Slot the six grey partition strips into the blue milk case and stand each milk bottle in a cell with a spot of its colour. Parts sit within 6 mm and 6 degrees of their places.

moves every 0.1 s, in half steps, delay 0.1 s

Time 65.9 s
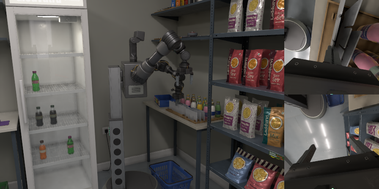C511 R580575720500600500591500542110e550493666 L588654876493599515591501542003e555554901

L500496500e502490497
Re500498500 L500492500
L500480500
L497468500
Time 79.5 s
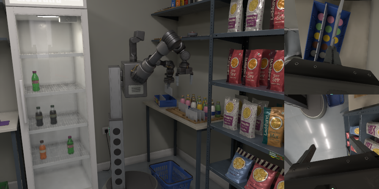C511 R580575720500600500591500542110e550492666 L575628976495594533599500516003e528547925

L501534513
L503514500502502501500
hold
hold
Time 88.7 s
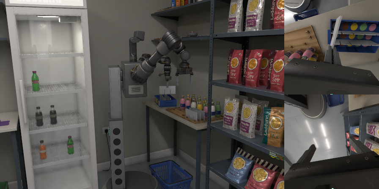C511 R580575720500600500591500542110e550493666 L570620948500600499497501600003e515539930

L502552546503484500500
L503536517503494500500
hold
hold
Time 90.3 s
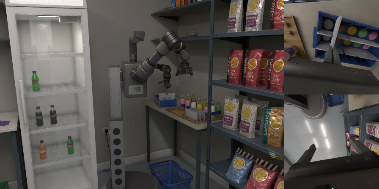C511 R580575720500600500591500542110e550492666 L570644956500600500486500599003e520552929

L500550500e507538497
L498534499
L498516499
hold
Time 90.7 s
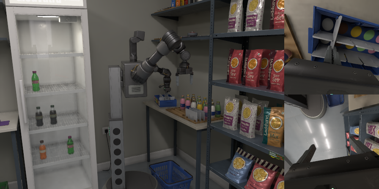C511 R580575720500600500591500542110e550492666 L570653956500600500486500599003e521558929

hold
hold
L502500501500500500521
hold
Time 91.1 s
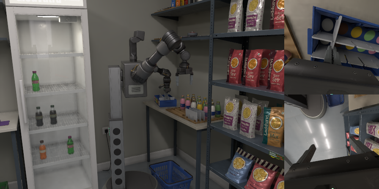C511 R580575720500600500591500542110e550492666 L570653956500600500486500599003e521558929

hold
hold
hold
hold
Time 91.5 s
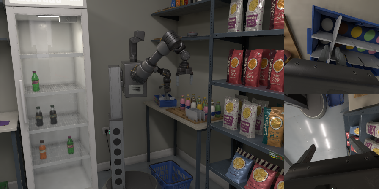C511 R580575720500600500591500542110e550492666 L570653956500600500486500599024e521558929

L498498499
L500484500
L501466498500502500500
L509438484499516502500
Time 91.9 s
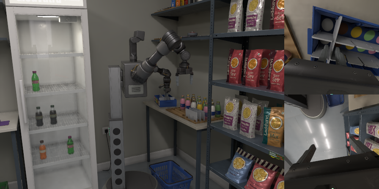C511 R580575720500600500591500542110e550492666 L570651956500600500486500599024e520556929

L516422467499534504500
L527428451499552504500
L534446438501564506500
L536468432501572508500e535466478
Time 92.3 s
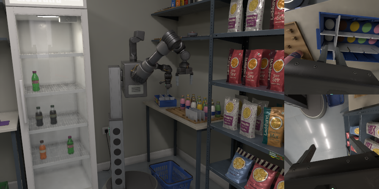C511 R580575720500600500591500542110e550492666 L574638949498600500511500599024e522548928

L537480431501574508500e540468474
L536488432503574507500
L536488432504574505500
L533490433505574506500
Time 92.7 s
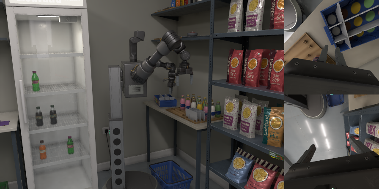C511 R580575720500600500591500542110e550492666 L581634936494600504558500582024e530543923

L531488432505572506500
L532488430507572505500
L532490430506574502500
L531492429506574502500e526476474
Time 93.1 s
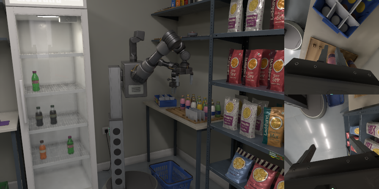C511 R580575720500600500591500542110e550492666 L587632922494599512590500544024e536539918

L528494429506574502500e528474471
L528496429507572500500
L528498429507572500500
L528502426506574499500
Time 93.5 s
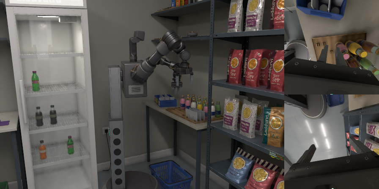C511 R580575720500600500591500542110e550492666 L593631908501598518600500495024e542535913

L526504428507574497500e519504484
L525506427507572497500e518510486
L523508426505572496500
L523510423505574496500e515516489
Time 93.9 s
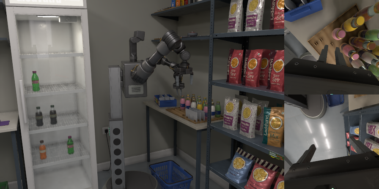C511 R580575720500600500591500542110e550493666 L598632894511597519585500448024e545536909

L523510423505574493500e514518490
L521510422505574493500
L519508421503574492500
L516508418502574494500
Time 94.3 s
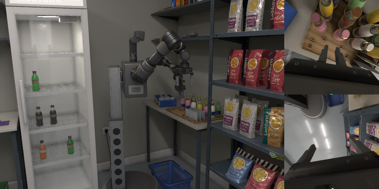C511 R580575720500600500591500542110e550492666 L603634879524596514549500413024e548538907

L515510420500572493500
L513510419500574493500
L513510416500574493500e512504486
L510508414499574492500
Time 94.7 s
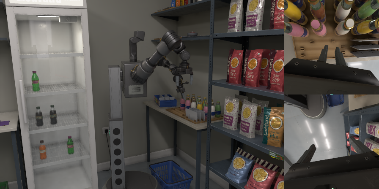C511 R580575720500600500591500542110e550493666 L606636863531595500501500400024e551540904

L508508415499574492500
L504508415497574493500
L504510415497574493500
L501510415495574494500
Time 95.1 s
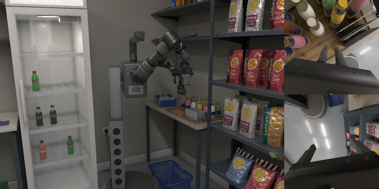C511 R580575720500600500591500542110e549493666 L607638846532593483453500412024e554542901

L498510416495574494500e521510473
L496512419493570495500e524512470
L496514429495562497500e525508464
L495514448497546498500
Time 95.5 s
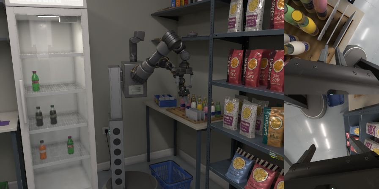C511 R580575720500600500591500542110e550492666 L607640830523591466417500444024e559545895

L496510468497530498500
L499504484
hold
L500500500500500500500
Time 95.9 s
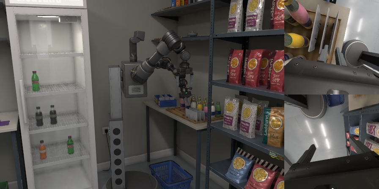C511 R580575720500600500591500542110e550493666 L606642824517591461408500460024e560546892

hold
hold
L500510500
L499526502
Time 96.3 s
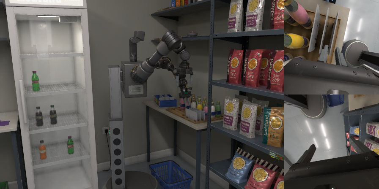C511 R580575720500600500591500542110e550493666 L606642824517591461408500460024e560546892

L499548502
L500562500
L500556500
L500540500
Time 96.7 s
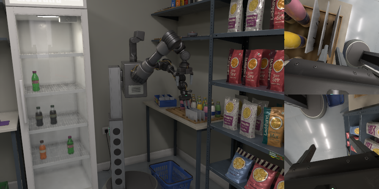C511 R580575720500600500591500542110e550493666 L606651824517591461408500460024e562554891

L500518500
hold
hold
hold
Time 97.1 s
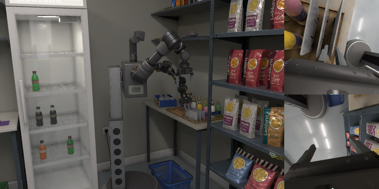C511 R580575720500600500591500542110e550493666 L606655824517591461408500460024e562556890

hold
L500500500500500500476
hold
hold
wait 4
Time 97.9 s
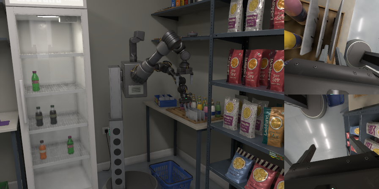C511 R580575720500600500591500542110e550493666 L606655824517591461408500460008e562556890

hold
L498498499
L498494499
L498480499
L498462499
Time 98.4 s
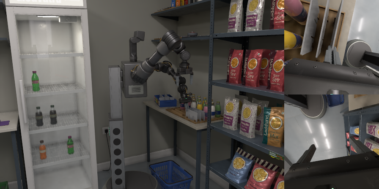C511 R580575720500600500591500542110e550493666 L606654824517591462408501460003e562555891

L496442509
L490424527
L479420561
L465434598e436446580
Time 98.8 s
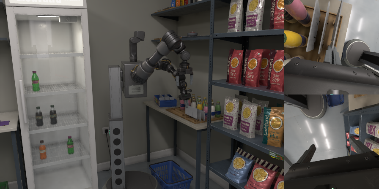C511 R580575720500600500591500542110e550493666 L605642827517591461408500460003e557545897

L457454626e417466596
L452468640e405490599
L450478646
L450480646
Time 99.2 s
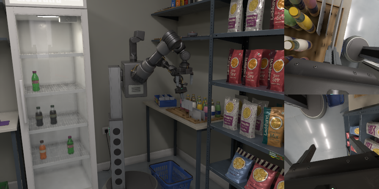C511 R580575720500600500591500542110e550492666 L597634852517591461408500460003e539541916

L450480646e394508574
L450480643e396510564
L452480645e403508551
L452480645e410510541
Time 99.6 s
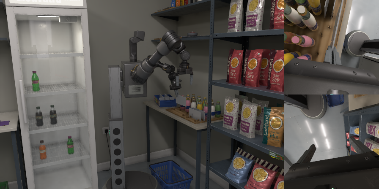C511 R580575720500600500591500542110e550492666 L587630880517590461408500460003e518542929

L450482646e418512533
L452480645
L452480647502496501500
L454480649502490501500
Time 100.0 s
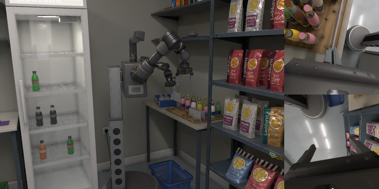C511 R580575720500600500591500542110e549493666 L577626908517590461408500460003e504544935

L456480645502476501500
L459480640502458501500
L461482634502444501500
L463484628500436500500
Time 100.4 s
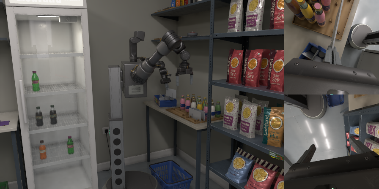C511 R580575720500600500591500542110e549493666 L569622936524590465418500443003e494546937

L464484627500432500500
L467484623502430501500
L467484623502430501500
L467488623502430501500
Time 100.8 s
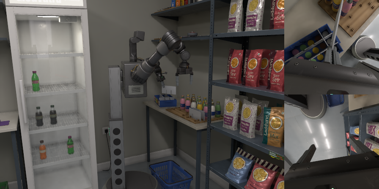C511 R580575720500600500591500542110e549493666 L561619960537590479451499413003e486549938

L464496627503430500500
L462504633503432500500
L463520628503440500500
L466542618502452501500
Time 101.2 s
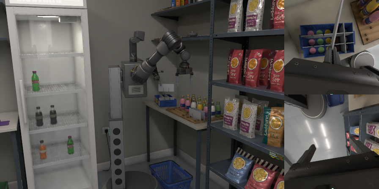C511 R580575720500600500591500542110e549493666 L554619985543590497495499400003e487550938

L475556588502468501500
L487552552502484501500
L497538522
hold
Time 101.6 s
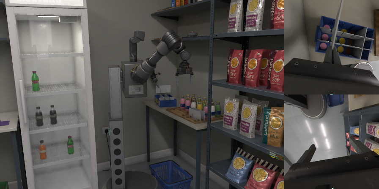C511 R580575720500600500591500542110e549493666 L549629999542591505513499401003e496554937

L500502500501498498500
hold
hold
L502510501
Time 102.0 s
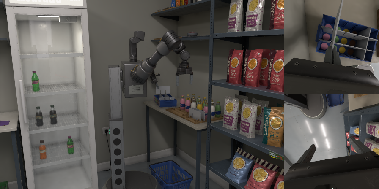C511 R580575720500600500591500542110e550493666 L549630999542590506515500401003e495554937

L502518501
L502526501
L500528500
L500532500501500498500
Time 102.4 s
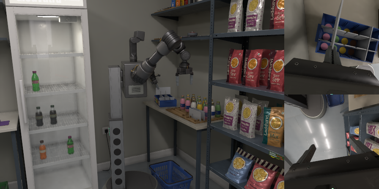C511 R580575720500600500591500542110e550493666 L550634999542591506514500401003e496557937

L500534500
L500546500
L500556500
L500566500
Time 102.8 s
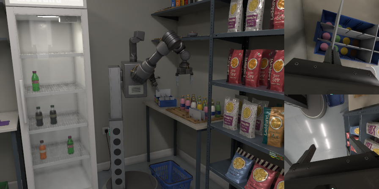C511 R580575720500600500591500542110e549493666 L550642999543590506514500401003e496562937

L500564500
L498552499
L498534499
L497514500
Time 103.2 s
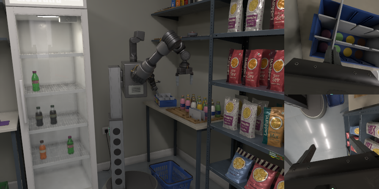C511 R580575720500600500591500542110e549493666 L550653999543590506514500401003e498568936

L500504500
L500502500
hold
hold
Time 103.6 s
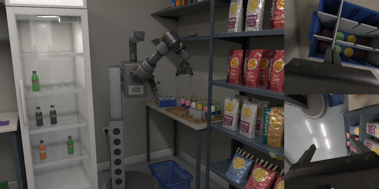C511 R580575720500600500591500542110e550493666 L549654999543590506514500401003e498569936

hold
L500500500
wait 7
L500500500500500500521
hold
hold
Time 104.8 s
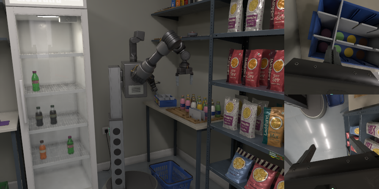C511 R580575720500600500591500542110e550493666 L549654999543590506514500401003e498569936

hold
hold
hold
L500496500
L500482500
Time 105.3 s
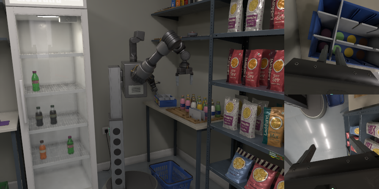C511 R580575720500600500591500542110e550493666 L549654999543590506514500401024e498569936

L503462495
L515432479500504500500
L528414454499510502500
L548422419500518503500
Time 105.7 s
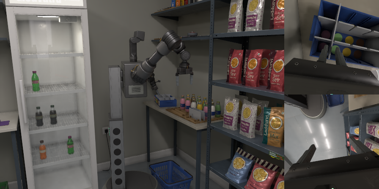C511 R580575720500600500591500542110e550493666 L551645998543590506513500401024e493560938

L565444391499524504500
L576464372499528504500
L576476368499530504500
L576480365499530504500
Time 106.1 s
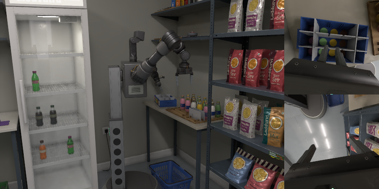C511 R580575720500600500591500542110e550493666 L564635977541591499497501400024e489555938

L571480364499528504500
L570480363499528504500
L568480362499530504500e546480494
L565486363499530504500
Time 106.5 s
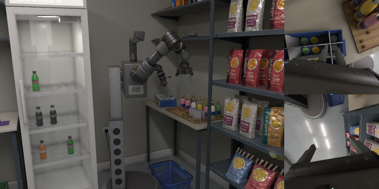C511 R580575720500600500591500542110e549493666 L577631950537593492478501402024e496552937

L564492361500528503500
L561498359500528503500
L558500360500528503500
L556498358499530504500
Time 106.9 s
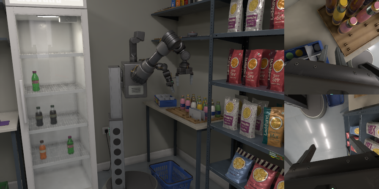C511 R580575720500600500591500542110e549493666 L590630923533593486459501409024e509550934

L553500359499530504500
L553500356502530504500e597484453
L550502357503528502500
L549506358502528501500
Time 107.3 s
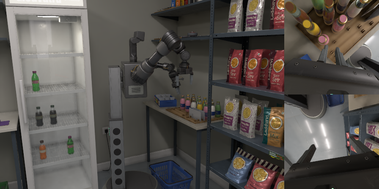C511 R580575720500600500591500542110e549492666 L600630895527595481442500419024e528547925

L544516358500528503500
L543520356502528504500
L540520357503528502500
L537520357503528502500
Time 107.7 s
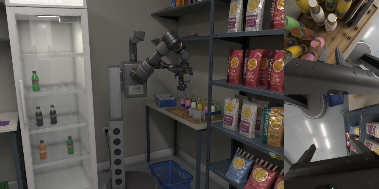C511 R580575720500600500591500542110e549493666 L609633867521595478427500431024e547549910

L535518353502530501500e584502398
L535518353503528502500
L532518358503528502500
L528522363502526501500
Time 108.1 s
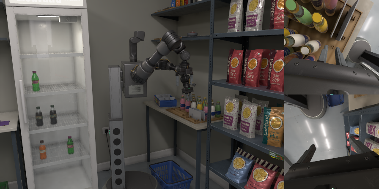C511 R580575720500600500591500542110e550492666 L616637839515596477416500446024e563550888

L523524381503522500500
L516522416503516500500
L509516445500510500500
L506508477
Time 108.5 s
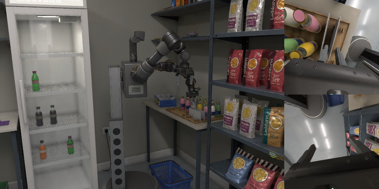C511 R580575720500600500591500542110e550492666 L620641817510597477409500459024e570553871

hold
L499500502500500500500
hold
hold
